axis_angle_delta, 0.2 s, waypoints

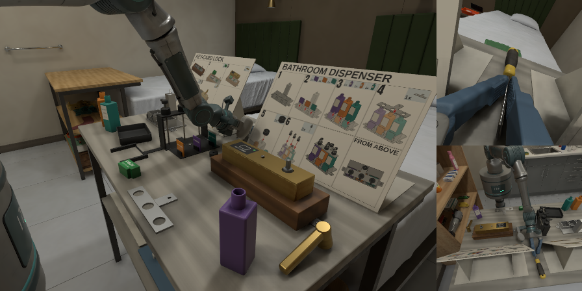R 861 140 28, 88 -9 -46, -8 -100 4, 4. Camera 195 -447 357, 60 69 -40, 75 -66 -2

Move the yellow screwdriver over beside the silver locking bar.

position: 0.0 -0.1 1.2; rotation: 0.34 -0.93 -0.15 0.2; gripper: 0.0
